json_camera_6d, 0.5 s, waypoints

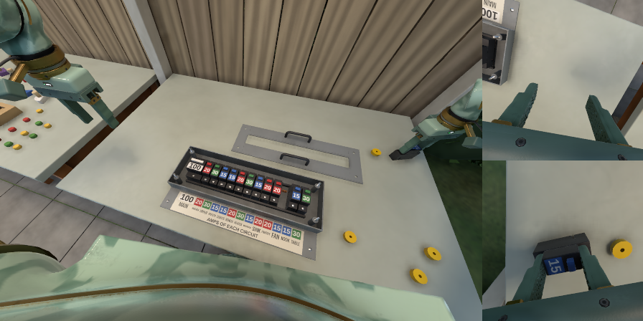R 587 -41 553, 0 55 84, -99 9 -6, 43. L -353 -101 399, 0 56 83, -97 -19 12, 66. Base. Head 9 56. Camera 487, 0 -55 -83
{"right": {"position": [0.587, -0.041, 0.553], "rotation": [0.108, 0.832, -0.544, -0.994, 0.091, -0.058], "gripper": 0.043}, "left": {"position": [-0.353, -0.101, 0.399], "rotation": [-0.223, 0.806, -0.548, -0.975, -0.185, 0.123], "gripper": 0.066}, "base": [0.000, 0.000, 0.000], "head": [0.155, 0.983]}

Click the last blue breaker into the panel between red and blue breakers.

{"right": {"position": [0.571, -0.093, 0.465], "rotation": [0.290, 0.802, -0.522, -0.957, 0.245, -0.156], "gripper": 0.031}, "left": {"position": [-0.353, -0.101, 0.399], "rotation": [-0.223, 0.806, -0.548, -0.975, -0.185, 0.123], "gripper": 0.066}, "base": [0.000, 0.000, 0.000], "head": [0.152, 0.982]}
